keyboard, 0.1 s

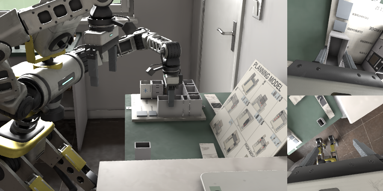R -106 318 886, 0 100 0, -30 0 -95, 110. L 105 576 1285, 0 100 0, -5 0 100, 48. Base. Camera 648, 0 40 92, 100 0 0

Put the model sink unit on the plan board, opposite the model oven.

L> f1 z12
